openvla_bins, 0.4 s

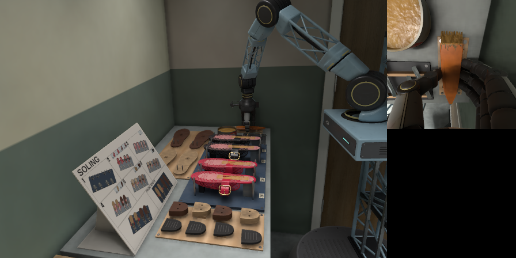R 326 -17 1735, 9 92 38, 25 -39 89, 37, tips 0 -32 176, 30 29 178, 0 29 178, -30 28 178. Camera 604, -6 -94 -33

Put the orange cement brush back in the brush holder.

128 128 128 128 128 128 64 128 108 134 128 140 131 128 141 132 128 140 131
